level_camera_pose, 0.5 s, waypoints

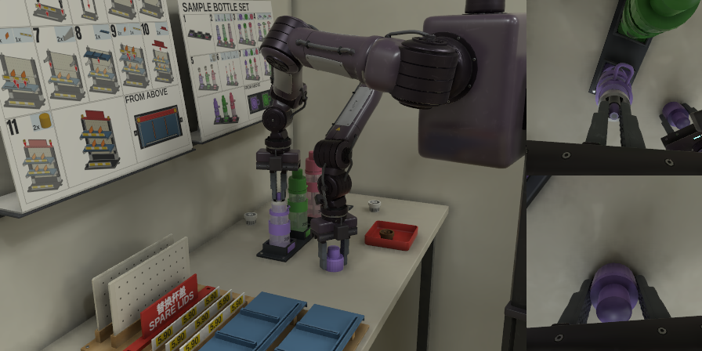R 164 615 1295, 0 100 0, 92 0 40, 50. L 30 464 1402, 0 100 0, 98 0 -22, 13. Base. Camera 632, -1 28 96, 100 3 0
R541654574500600500592500540050 L507616601500600500598500478013 B500500500

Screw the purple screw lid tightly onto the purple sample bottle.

R541654574500600500592500540040 L507611600500600500598500478028
